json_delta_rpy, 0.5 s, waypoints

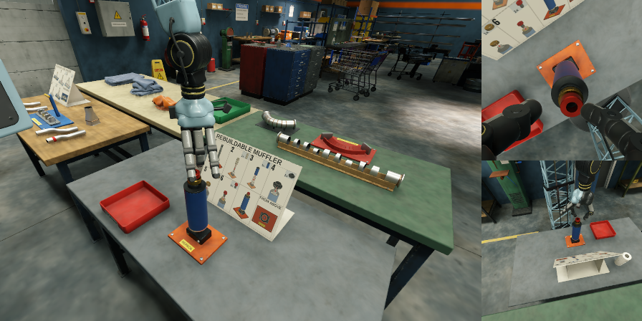R 518 -117 350, -1 0 -100, -77 -64 1, 45, tips 0 -36 176, 30 121 160, 0 33 178, -30 121 160. Base. Camera 37 -438 702, 78 30 -54, 38 -92 4

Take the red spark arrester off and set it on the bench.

{"arm": {"position": {"x": -22.3, "y": 1.6, "z": -40.0}, "rotation": {"roll": 0.0, "pitch": 0.0, "yaw": 0.1}, "thumb": {"thumb_x": 0.0, "thumb_y": 0.4, "thumb_z": -0.2}, "index": {"index_x": 0.0, "index_y": 4.4, "index_z": -4.3}, "middle": {"middle_x": 0.0, "middle_y": 0.1, "middle_z": -0.1}, "ring": {"ring_x": 0.0, "ring_y": 4.4, "ring_z": -4.3}}, "base": {"forward": -0.3, "left": 0.0, "turn_left": 0.0}}
